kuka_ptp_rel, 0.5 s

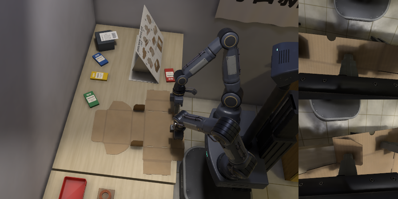R joints 20 17 24 121 -8 45 8, 363 -149 42, -1 36 -93, -1 93 36, 0. L joints -33 34 0 113 -16 41 47, 360 -7 15, 0 -13 -99, -2 99 -13, 0. Torso joints 383. Base. Camera 558 813 1485, -2 -58 -81, -100 -4 6

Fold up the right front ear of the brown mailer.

R: PTP_REL {A1 -2.04, A2 4.04, A3 -0.72, A4 1.44, A5 -3.14, A6 -5.05, A7 3.79}
R: GRIP(0.2)
L: PTP_REL {A1 3.83, A2 -6.87, A3 -1.91, A4 3.67, A5 -1.75, A6 3.85, A7 -4.80}
